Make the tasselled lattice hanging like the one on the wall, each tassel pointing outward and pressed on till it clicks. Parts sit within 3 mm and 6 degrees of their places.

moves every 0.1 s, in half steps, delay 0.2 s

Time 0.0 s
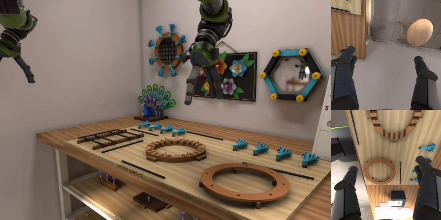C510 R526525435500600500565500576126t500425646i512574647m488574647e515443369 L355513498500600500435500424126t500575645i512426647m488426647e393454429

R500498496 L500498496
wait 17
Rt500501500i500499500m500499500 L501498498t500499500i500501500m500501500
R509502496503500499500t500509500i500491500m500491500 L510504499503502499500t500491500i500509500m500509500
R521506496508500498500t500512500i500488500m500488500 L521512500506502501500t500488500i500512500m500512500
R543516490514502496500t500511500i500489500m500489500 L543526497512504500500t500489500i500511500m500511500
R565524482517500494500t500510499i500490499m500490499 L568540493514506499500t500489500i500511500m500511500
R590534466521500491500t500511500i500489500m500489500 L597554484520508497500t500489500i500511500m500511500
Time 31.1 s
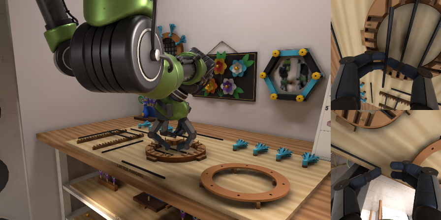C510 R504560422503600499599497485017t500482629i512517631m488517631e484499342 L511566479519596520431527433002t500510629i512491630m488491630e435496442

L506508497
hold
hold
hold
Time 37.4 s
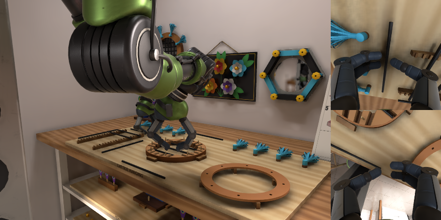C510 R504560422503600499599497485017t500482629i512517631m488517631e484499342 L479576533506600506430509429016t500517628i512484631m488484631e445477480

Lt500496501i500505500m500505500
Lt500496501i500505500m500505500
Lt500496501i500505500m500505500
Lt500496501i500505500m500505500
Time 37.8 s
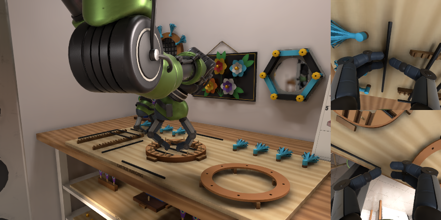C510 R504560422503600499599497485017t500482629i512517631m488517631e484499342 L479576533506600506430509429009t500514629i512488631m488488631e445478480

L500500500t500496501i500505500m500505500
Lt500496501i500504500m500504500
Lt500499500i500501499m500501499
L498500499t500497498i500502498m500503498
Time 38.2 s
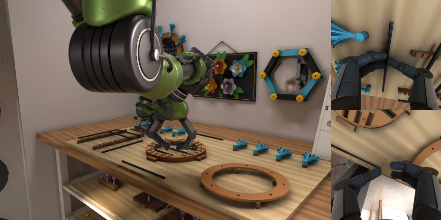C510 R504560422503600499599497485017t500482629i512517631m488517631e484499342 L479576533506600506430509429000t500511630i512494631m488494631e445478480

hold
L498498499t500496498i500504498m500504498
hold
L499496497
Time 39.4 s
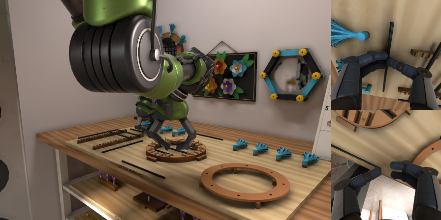C510 R504560422503600499599497485017t500482629i512517631m488517631e484499342 L479576534506600507430509429000t500509629i512495631m488495631e444478479

L499482497
L499478497502500497500t500492495i500507496m500507496
hold
Lt500491494m500508495
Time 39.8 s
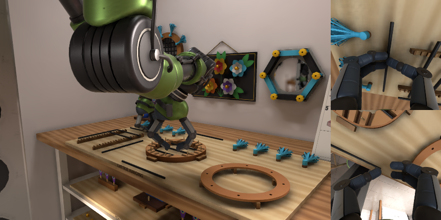C510 R504560422503600499599497485017t500482629i512517631m488517631e484499341 L479574534507600507430510429000t500509629i512495631m488495631e443480478

hold
Lt500490493i500508495
hold
Lt500489492i500509494m500509494
L498492499
L498486499t500488492i500510494m500510494
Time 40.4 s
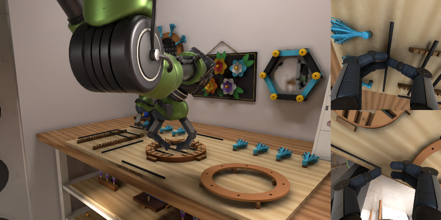C510 R504560422503600499599497485017t500482629i512517631m488517631e484499342 L479572533508599507430511429000t500509629i512495631m488495631e442482476

L499474497
L500460496504500498500t500487491i500511493m500511493
L505456487507500495500
L511462472510500490500t500486490m500512492
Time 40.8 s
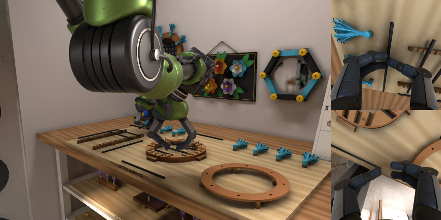C510 R504560422503600499599497485017t500482629i512517631m488517631e484499342 L479570534508599508430511429000t500509629i512495631m488495631e441482475

L523472451511500488500
L537484427515502486500t500485489i500512492
L552492405514502487500
L561498385510500490500t500484488i500513491m500513491
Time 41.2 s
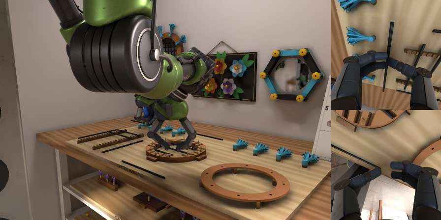C510 R504560422503600499599497485017t500482629i512517631m488517631e484499342 L482564529513598513431518430000t500509629i512495631m488495631e437488467

L569498374507500492500
L572498369
L573498367502500497500
L576500366
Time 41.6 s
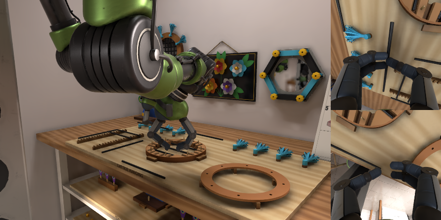C510 R504560422503600499599497485017t500482629i512517631m488517631e484499342 L492564511518596519432526432000t500509629i512495631m488495631e433494454

L574500365499500502500
L575498368
L569498374496500502500
L562500386496500502500
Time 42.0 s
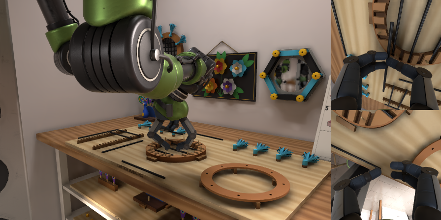C510 R504560422503600499599497485017t500482629i512517631m488517631e484499342 L504564490518596520432527432000t500509629i512495631m488495631e433496446

L552500408494500503500
L538502432492500507500
L525506457492500507500
L513508477
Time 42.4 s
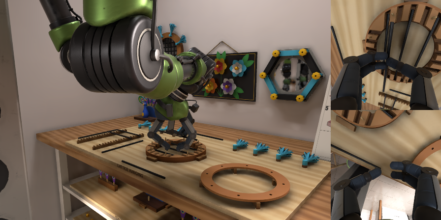C510 R504560422503600499599497485017t500482629i512517631m488517631e484499342 L515564472516597518431524431000t500509629i512495631m488495631e438495442

L506508490
L500508496497502501500
hold
hold
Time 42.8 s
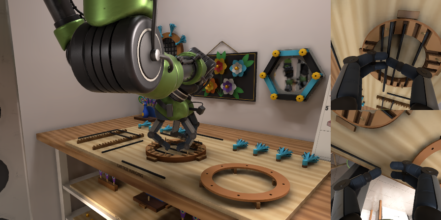C510 R504560422503600499599497485017t500482629i512517631m488517631e484499342 L517565468513598515431520431000t500509629i512495631m488495631e442494442

hold
hold
L498508499
L497518501497500501500
L496528500496500502500
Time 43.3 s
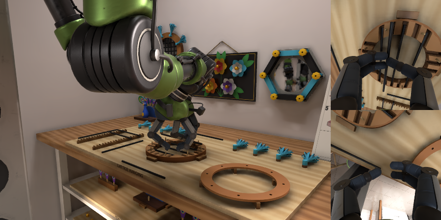C510 R504560422503600499599497485017t500482629i512517631m488517631e484499342 L517566468513598514430520431000t500509629i512495631m488495631e442493442

L497530501496500502500
L498532499496500502500
L498528499496500502500
L498524499
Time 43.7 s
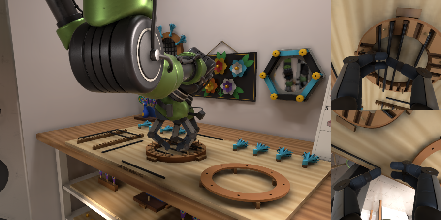C510 R504560422503600499599497485017t500482629i512517631m488517631e484499342 L517570468512598513430518431000t500509629i512495631m488495631e444493443

L498518499
L498512499499500502500
hold
hold
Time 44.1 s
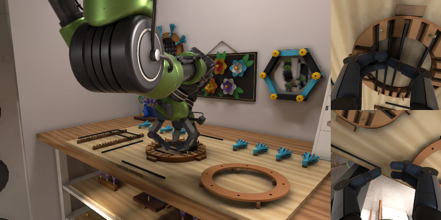C510 R504560422503600499599497485017t500482629i512517631m488517631e484499342 L517574468511599511430516431000t500509629i512495631m488495631e446492444

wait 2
L498498499t500491495i500507496m500507496
L498496499t500501500i500501500m500501500
Lt500502500i500499500m500498500
L498496499t500503500i500497500m500497500
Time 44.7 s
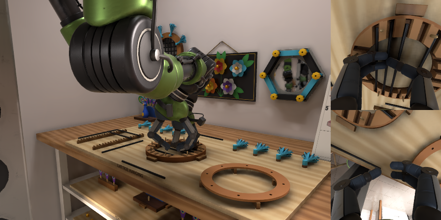C510 R504560422503600499599497485017t500482629i512517631m488517631e484499342 L517575468510599511430515431000t500509629i512495631m488495631e447491444

L498496499t500504500i500494500m500494500
L498494499t500508500i500489500m500489500
L497488501t500505500
L497480501
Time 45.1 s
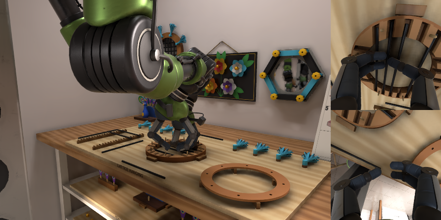C510 R504560422503600499599497485017t500482629i512517631m488517631e484499342 L517574468510599511430515431004t500513629i512491631m488491631e446491444

L497466501t500501500m500498500
L494456503500498500500
L480456511502492497500
R497498501 L461466524507482492500
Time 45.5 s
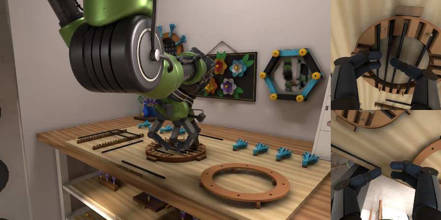C510 R504560422503600499599497485017t500482629i512517631m488517631e484499342 L517571468511599511430515431017t500517629i512484631m488484631e445492444

R492498509500502500500 L432480542508470493500
R484498521500506500500 L408490561507456495500
R469500542500512500500 L384496579505444496500
R454500566500518500500 L368498591504436498500
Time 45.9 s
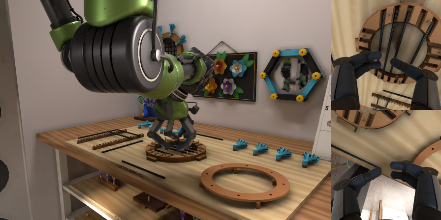C510 R504560423503600499599497484017t500482629i512517631m488517631e484499342 L510566473512598515438519424017t500518629i512483631m488484631e438495442

R434500596500526500500 L360500597501432498500
R419498618500532500500 L356500600499430502500
R409498632502536501500 L354500599496430502500
R403498638502538501500 L354500599496430502500
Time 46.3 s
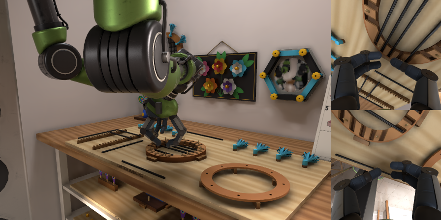C510 R496560434503600498596496474017t500482629i512517631m488517631e487500346 L489566488507598520468521407017t500518629i512483631m488484631e424498440

R401498642502538501500 L354498599497430501500
R401498642503538499500 L354498599496428500500
R401500642503538499500 L353498601493428501500
R404504636503538502500 L355498602489430499500
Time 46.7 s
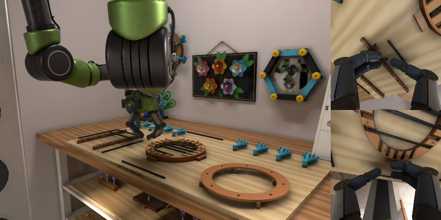C510 R481560457503600497589496455017t500482629i512517631m488517631e489499361 L466566504499598518506518402017t500518629i512483631m488484631e417499440

R415512622503534502500 L355498602486430497500
R427524604503528502500 L357498598485432494500
R448536576503520499500 L369498589486438492500
R465542549503514499500 L389498575488448493500
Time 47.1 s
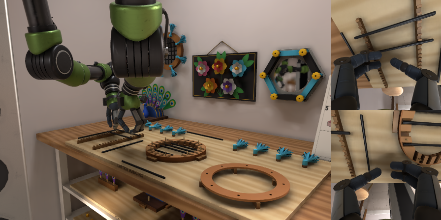C510 R467561478502600497578496438017t500482629i512517631m488517631e487495381 L442566521495599510544511411017t500518629i512483631m488484631e415498446

R482536524 L418504555494460494500
R492528509 L445510536497472498500
L470514517
L484514507
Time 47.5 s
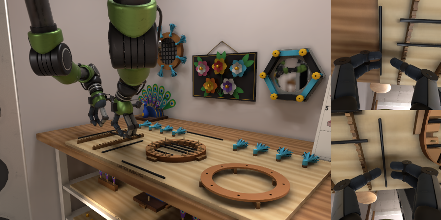C510 R461567487503600498573496432017t500482629i512517631m488517631e483491392 L425566533498600502568503427017t500518629i512483631m488484631e412496458

L495510502
L498506499
hold
hold
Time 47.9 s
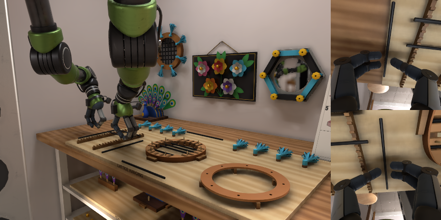C510 R461569487503600498573497432017t500482629i512517631m488517631e483490393 L422569534498600502571503430017t500518629i512483631m488484631e410495461

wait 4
R502498497 L502496497
hold
hold
hold
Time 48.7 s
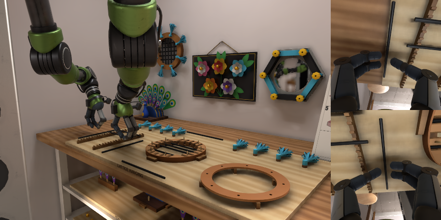C510 R461569487503600498573497432017t500482629i512517631m488517631e483490393 L422569534498600502571503430017t500518629i512483631m488484631e410495461

hold
R498510495500502500500 L502510501
R495520493 L505520503
R493530492499504502500 L507528504
R495532493 L507530504501502498500
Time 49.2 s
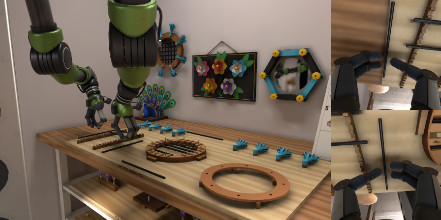C510 R461570487503600498573497431017t500482629i512517631m488517631e483491392 L423570534498600502571503430017t500518629i512483631m488484631e411495461

R497530494 L503528502
R498524496500502500500 L504524498
R499518497 L508514491
R499512497 L513506485
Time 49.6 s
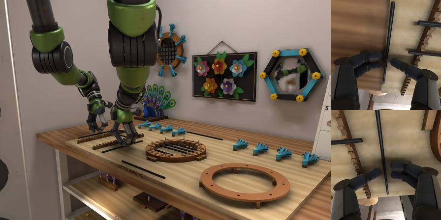C510 R460575486502600498572497430017t500482629i512517631m488517631e483490393 L424575535498600502571503429017t500518629i512483631m488484631e411494463

L519502479
L520500477
Rt500499501 L518500480
Rt500499502 L513500485
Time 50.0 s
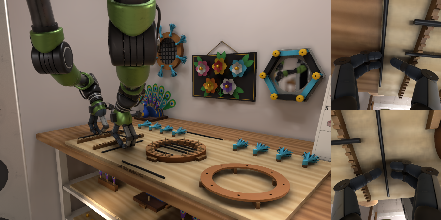C510 R460577486502600498571497430016t500483628i512517631m488517631e483489394 L426576533498600502571503429017t500518629i512483631m488484631e411494462

hold
hold
Rt500498502 L502498497
Lt500501501
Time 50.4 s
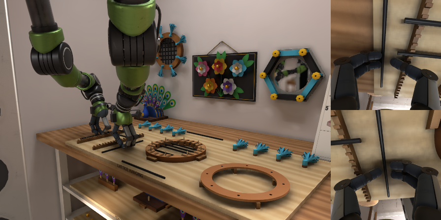C510 R460577486502600498571497430016t500483629i512517631m488517631e483489395 L428576531498600502571503429016t500517629i512483631m488484631e412495460

hold
Rt500497502
hold
Rt500503501i500495500m500495500 L500498500t500502501
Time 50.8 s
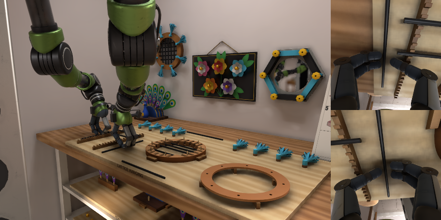C510 R460577486502600498571497430016t500483629i512517631m488517631e483490394 L428576531498600502571503429016t500517629i512483631m488484631e412495460

R502502497t500504501 L496498502502496501500
Ri500495500m500495500 L492496507502494501500
Rt500505500i500495500m500495500
R505502496t500505500i500495500m500495500 L495500504500496500500
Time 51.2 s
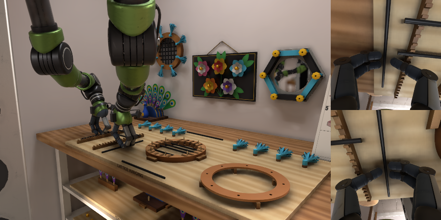C510 R459576486502600498571497430010t500485630i512513631m488513631e483489395 L427576531498600502571503430017t500518630i512483631m488484631e412495460

Rt500505500i500495500m500495500 L497502501
Rt500505500i500495500m500495500 L498504499t500499500
Rt500505500i500496500m500496500
R500500496t500503498i500498498m500498498
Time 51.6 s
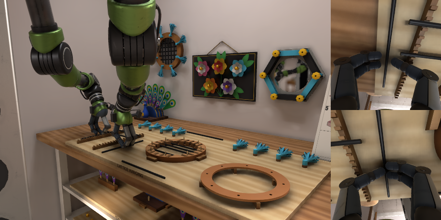C510 R460576486502600498571497430000t500490629i512507631m488508631e483489395 L427576532498600502573503431018t500519630i512483631m488484631e412495460

R500500496 Lt500499500
hold
R499498497
Ri500497498m500497498 Lt500499501
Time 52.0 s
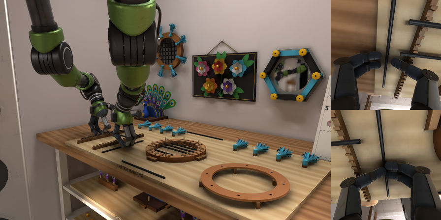C510 R460576486502600498571497430000t500492629i512507631m488507631e483489395 L427576532499600502573502431018t500518629i512483631m488484631e412495460

hold
R501498498 Lt500498501
R501496498t500503499i500497499m500497499
Lt500498500
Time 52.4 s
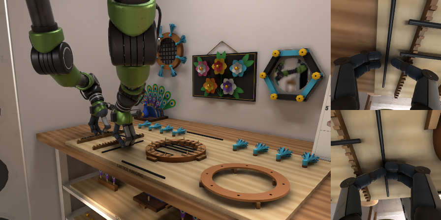C510 R460576486502600498571497430000t500492628i512507630m488507630e483489395 L427576532499600502573502431018t500518630i512483631m488484631e412495460

Rt500504497i500496498m500496498
Rt500505497
R498496499i500495498m500495498
R499494497t500506496i500495497m500495497 L498504499
